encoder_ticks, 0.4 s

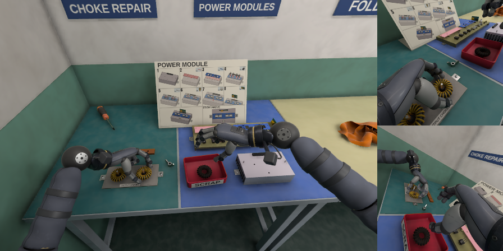R joints 46 40 -50 101 102 -46 -33, 517 -25 950, 1 55 -84, 34 79 52, 61, tips 16 9 124, 24 85 126, 7 84 126, -10 40 66, -21 39 59. L joints 9 25 2 107 62 -76 1, 500 196 842, -10 -53 -84, -94 32 -9, 52, tips 17 -5 125, 24 -70 125, 6 -74 125, -10 -43 56, -22 -42 51. Torso joints 667. Base. Camera 134 7 1387, 75 6 -65, 8 -100 0
2576,2498,1484,3196,3203,1523,1670,61,16,9,124,24,85,126,7,84,126,-10,40,66,-21,39,59,2152,2328,2070,3260,2753,1178,2056,52,17,-5,125,24,-70,125,6,-74,125,-10,-43,56,-22,-42,51,667,0,0,2048

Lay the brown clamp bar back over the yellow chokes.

2577,2498,1484,3195,3203,1522,1670,60,16,9,124,24,85,126,7,85,126,-10,40,66,-21,39,59,2179,2342,2072,3290,2759,1144,2101,85,16,5,125,24,-94,125,6,-94,125,-10,-41,63,-22,-41,54,667,0,0,2048
